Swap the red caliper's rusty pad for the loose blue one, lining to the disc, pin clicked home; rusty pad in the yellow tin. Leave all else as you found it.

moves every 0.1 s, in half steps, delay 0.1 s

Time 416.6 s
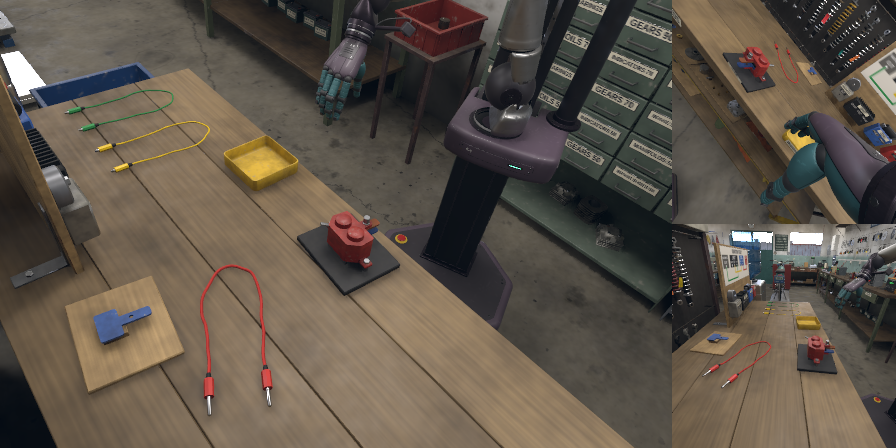C545 R519648498500600500453500412096t515488623i521606624m504606625r487607622l472604602e605552520

hold
Rm500498500
Ri498500500m500481499r500489501l500498501
Ri496500500m500456485r500458494l502476507
Ri495500500m502445462r502437467l506446496
Rm502458456r503449447l507439468
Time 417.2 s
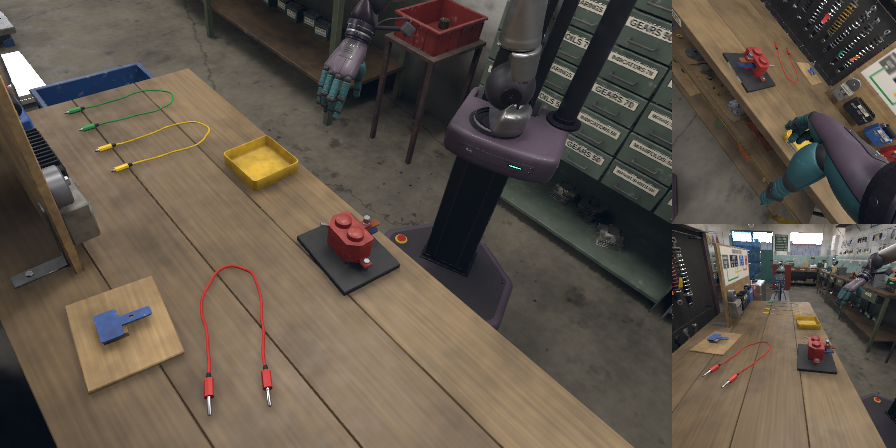C545 R519648498500600500453500412086t515488623i518605624m504573618r487578620l473590608e605552520

Ri498500500m502482468r502476456l505461455
Rr501496479l501489465
Rm500499494l500501483
Rt500501500i500499500m500500496r500501495
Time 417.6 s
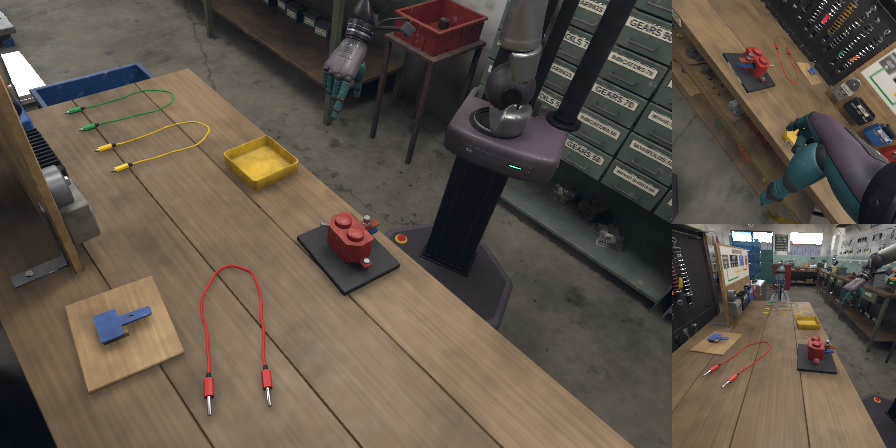C545 R519648498500600500453500412072t515488623i516605624m506544578r490539570l478539564e605552520

R503500490500506500500t500511501i500489501l501500497
R504500472500516500500t500514501i500488501
R509500450500528500500t500515501i500485501
R510500434500538500500t500513500i500486500
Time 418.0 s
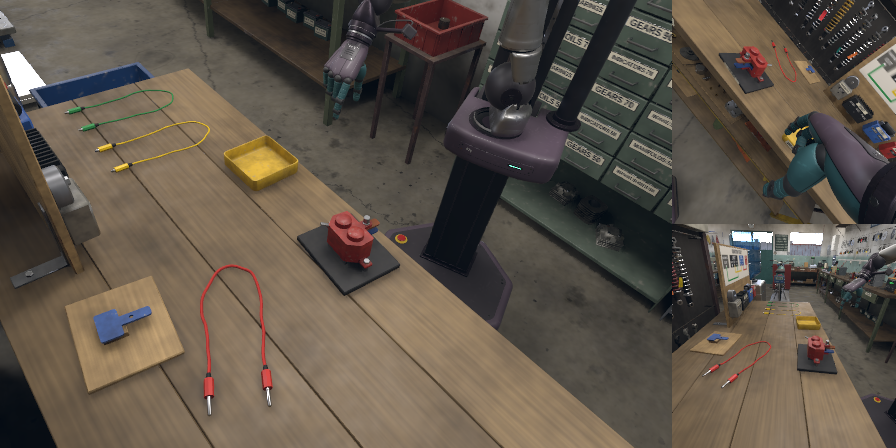C545 R520648494500600500447500415052t515501624i516592625m506544575r490540566l479539560e607552519

R513502424500546500500t500513500i500487500
R514502421500548500500t500513500i500488500
R514502421499548502500t500512500i500488500
R511502422499548502500t500510500i500488500
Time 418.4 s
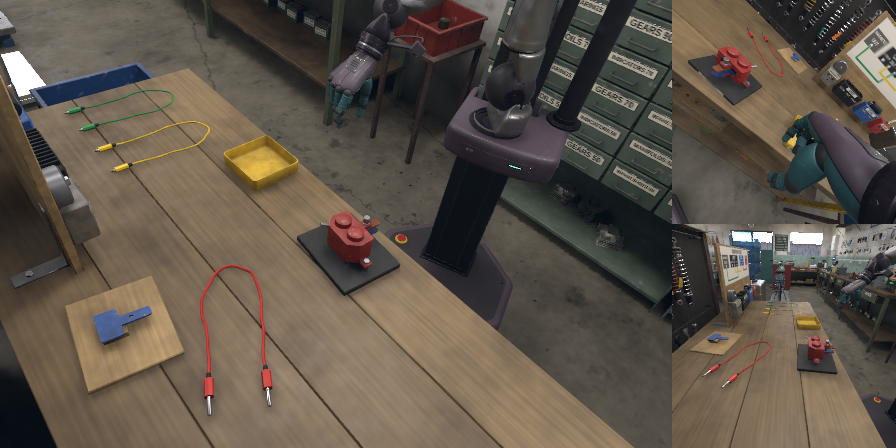C545 R522648481501600500426501433028t515517624i516576625m506544575r490540566l479539560e614551517

R511500424499546502500t500509500i500490500
R510500428499544502500t500508500i499496500
R511500430499542502500t500503500i499497500
R510500432498540499500i499500500
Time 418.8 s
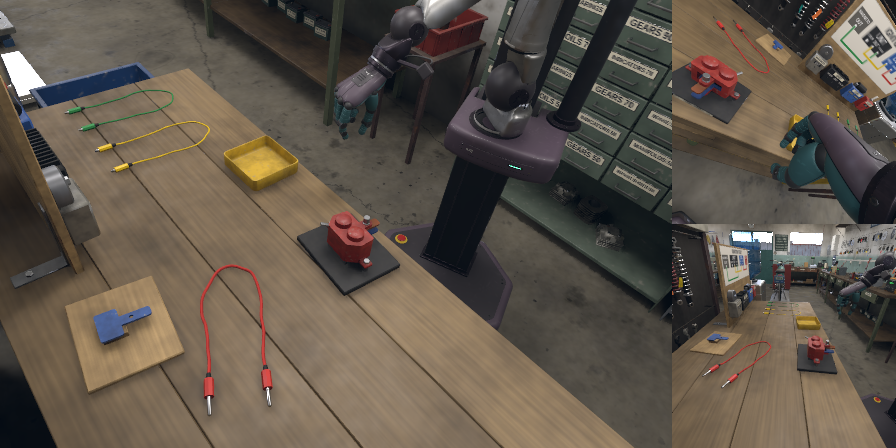C545 R524649468500600501411501454014t515526624i515567625m506544574r490540566l479539560e615551516

R509500431498540499500t500503499i500494499m500500499l500500499
R507500429499544502500t500501500i500498500m500499500e477502472
R508500425499546502500t500505499i501494499m500500499r500500499
R510500421499548502500t500501500i500502500m500500501r500499500
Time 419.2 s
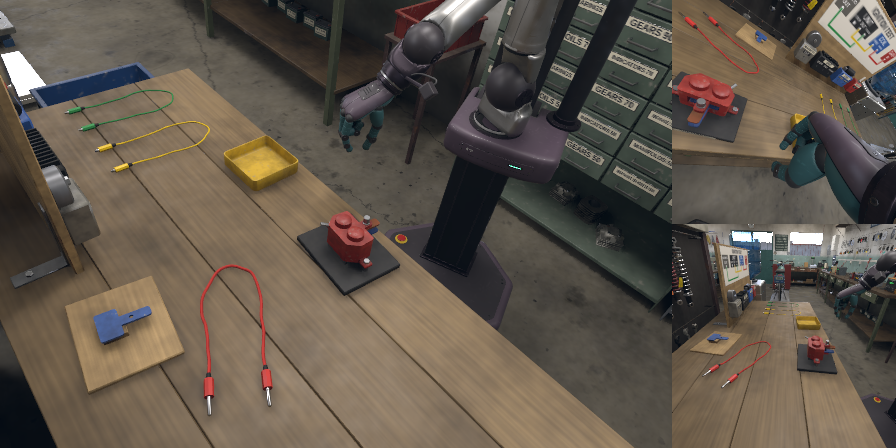C545 R525649456501600500403501476011t515528624i515564625m506543574r490540566l479539559e611552512

R510500421499550502500r500500501
R510500419499550502500r500500501
R512500420499550502500
R512500420499550502500t500499500
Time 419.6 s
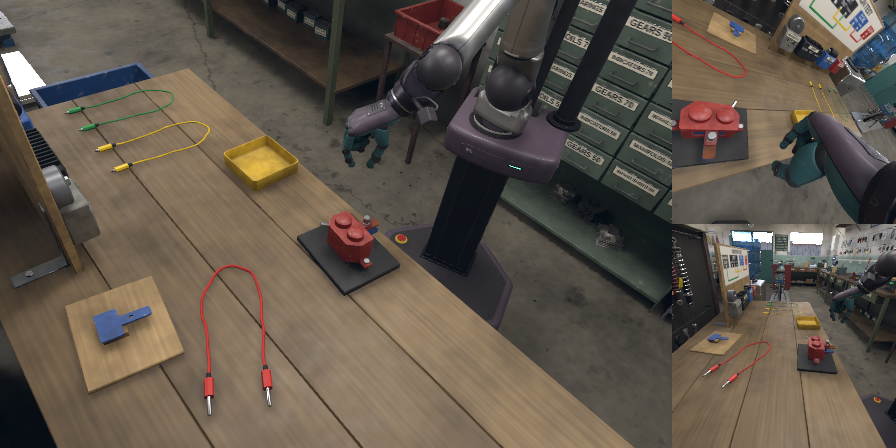C545 R527649442500600500400500505011t515529624i515565625m506544575r490540566l479539559e604553503

R512502420500550500500
R513502418500550500500
R512502420500548500500
R512502426500544500500
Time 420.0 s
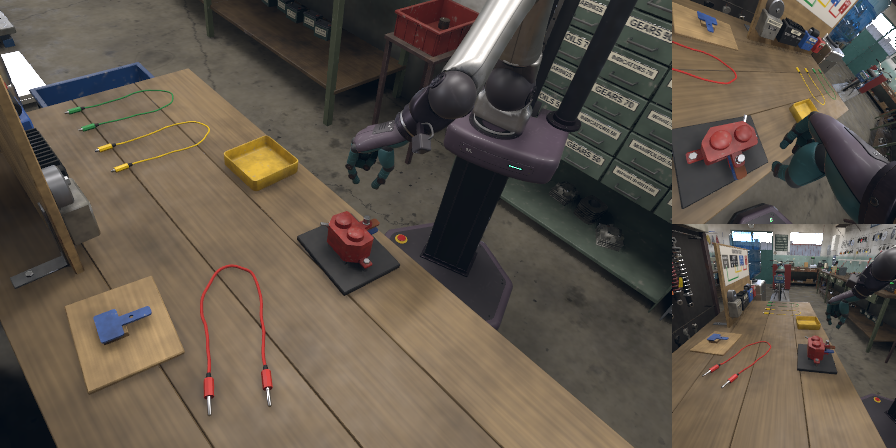C545 R529649430500600500405500530012t515528624i515566625m506544575r490540566l479539559e599557493

R510502440500536500500
R509500459500526500500
hold
hold
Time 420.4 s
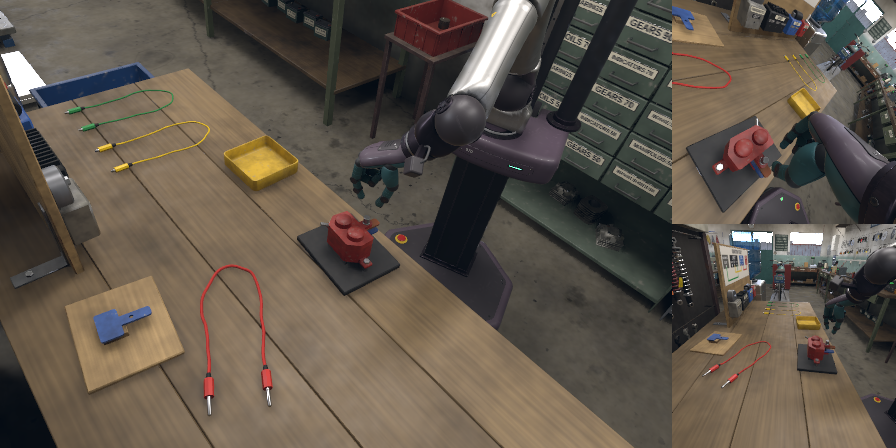C545 R530650420500600500413500549012t515528624i515566625m506544575r490540566l479539559e595563481

hold
R499500502
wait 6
R501498504
hold
hold
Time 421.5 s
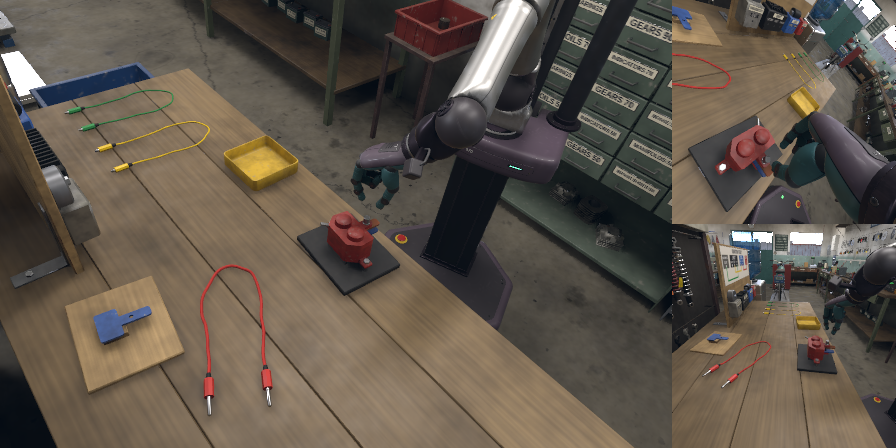C545 R530650420500600500413500550012t515528624i515566625m506544575r490540566l479539559e595563480

R499498502
R499498502
hold
R499504502
R499522502
R499540502
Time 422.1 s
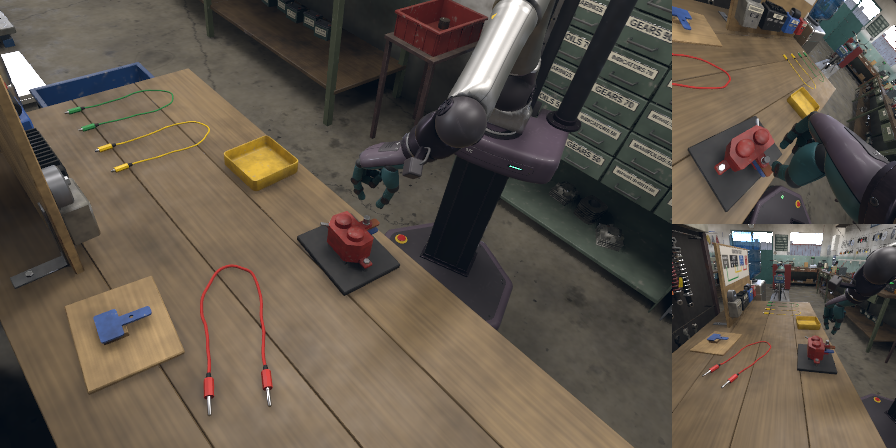C545 R530650420500600500413500550012t515528624i515566625m506544575r490540566l479539559e595563480

R499550502
R499548502
R499544502
R499536502
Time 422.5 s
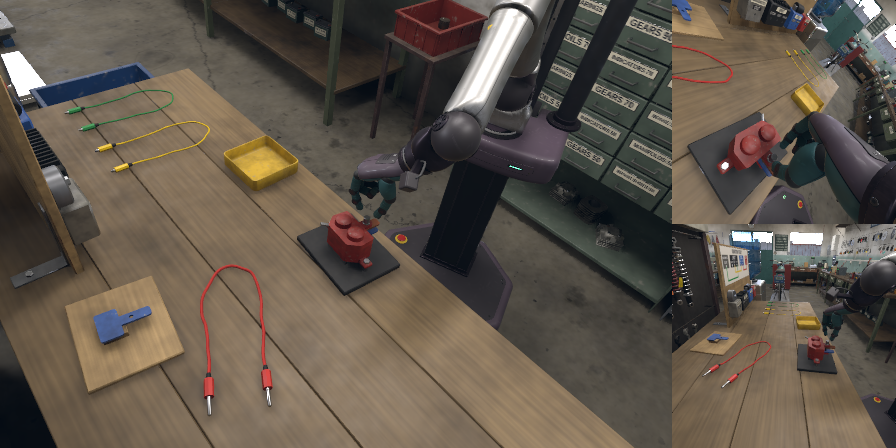C545 R530657420500600500413500550012t515528624i515566625m506544575r490540566l479539559e594565477

R499524502
hold
hold
hold
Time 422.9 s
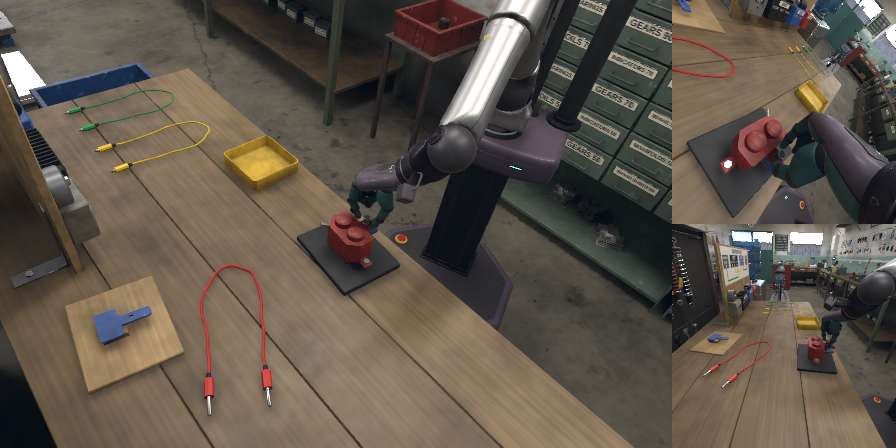C545 R530662420500600500413500550012t515528624i515566625m506544575r490540566l479539559e593566475

R501498502t500504500i500496500
R504498501
hold
Rt500503500i500496500
Rt500503500i500496500
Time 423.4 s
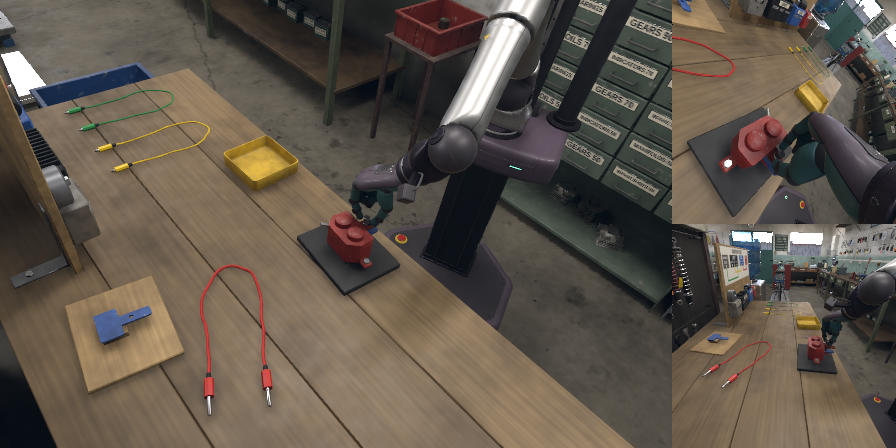C545 R530662419500600500413500550006t515531624i516562625m506543575r490540566l479539559e593566475

hold
Rt500503500i500501500
Rt500503500
Rt500501500
Rt501510497i502487496m500500498r500500498
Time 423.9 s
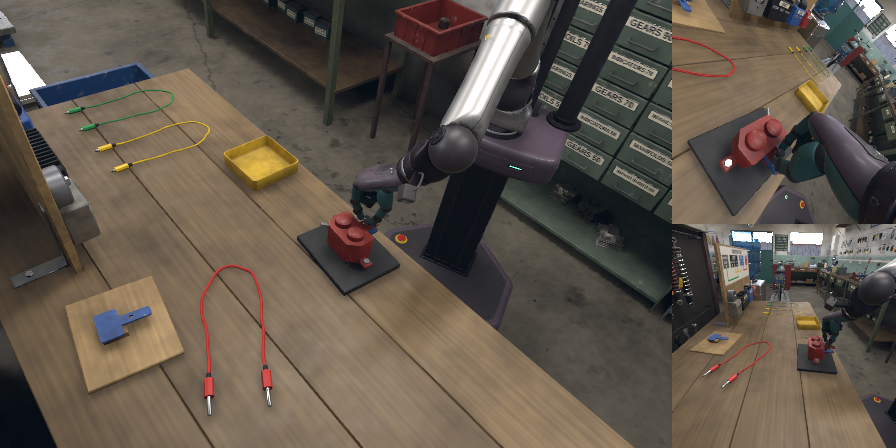C545 R531662419500600500413500550003t515535624i516561625m506544575r490540566l479539559e593566475

Rt502522491i504475490m500500497r500500497l500500497
R499500504t503530485i506468484m500500497l501500497
Rm500500497r500500497
Rt505529486i502470484m500500497r500500497l501501498
R499498502t507529486m500500497l500500498
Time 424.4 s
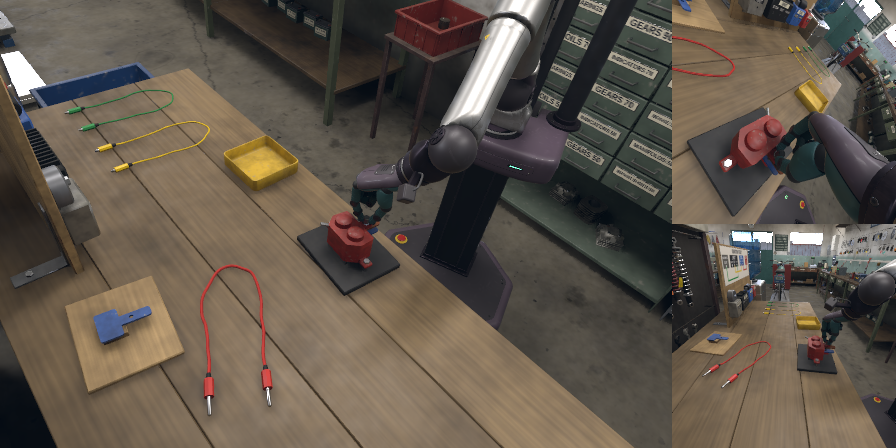C545 R530662419500600500413500550000t512537623i517558625m506544571r490540563l479539556e593566475

Rt508529486m500500497r500500497l500500498
Rm500500497r500500497l500500498
hold
Rt508530485m500500497r500501497l500501498
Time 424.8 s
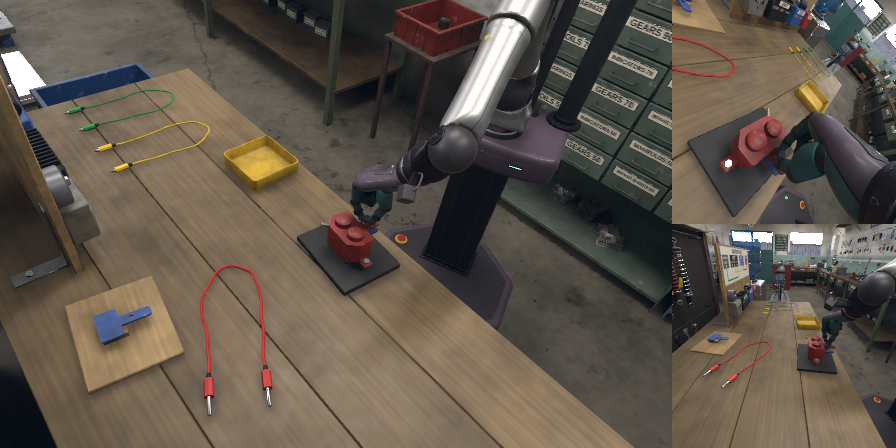C545 R530662419500600500413500550000t513537623i516558625m506544567r490540559l479540553e593566475

R501492502
R501484502t509530485i506471485m500500497
R499476502m500501498r500501499l500501499
R499470502
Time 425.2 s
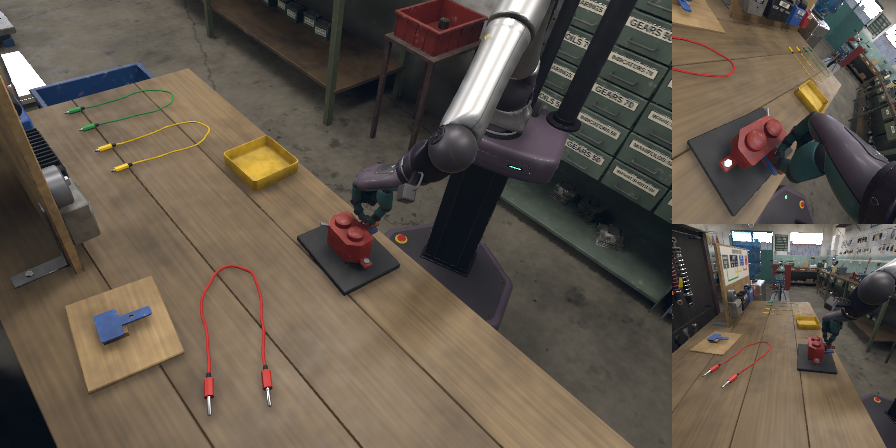C545 R530662420500600501413500550000t516537624i516558625m506544564r490541557l478541552e593566476

R499464502
R499464502t503530485m500500499r499502499
R499466502
hold
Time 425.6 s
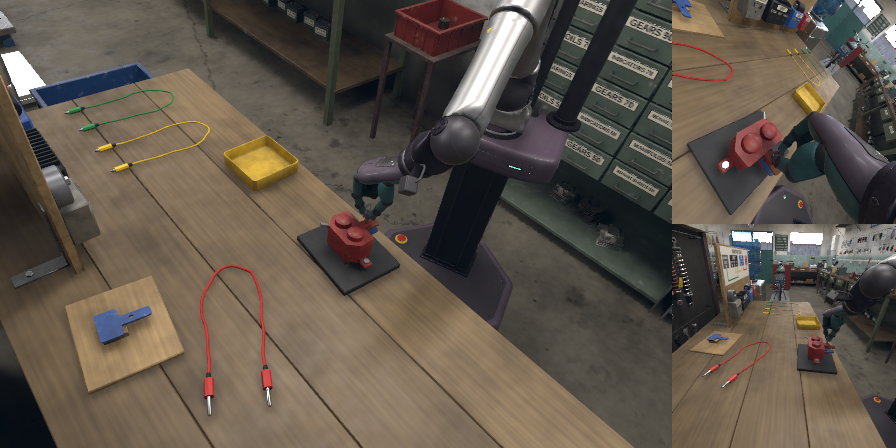C545 R530656420500600500413500550000t519537623i516558625m506545563r490543556l478542551e594565478

hold
hold
Rt501529486i506470485
hold
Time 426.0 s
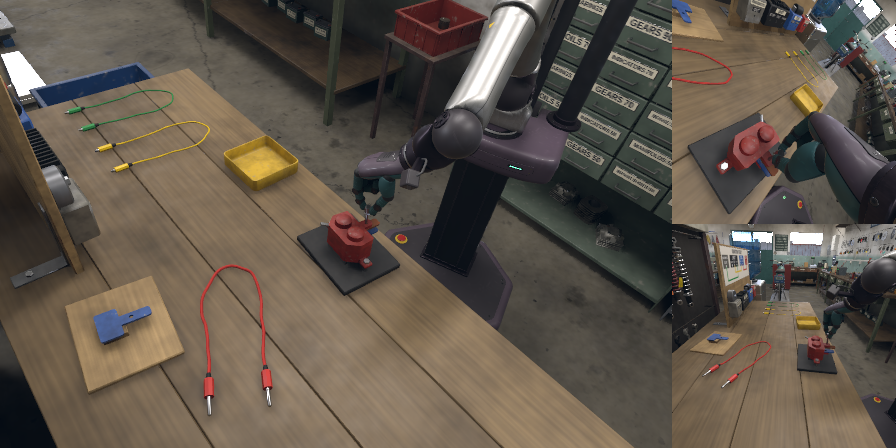C545 R530655420500600500413500550000t519537623i516558625m506545563r490543556l478542551e594564478

R501488502t500523490i505476489
R499468502t500518493i504480492
R500450500t499514495i503484494
R499442496498500501500t499511496i502486495
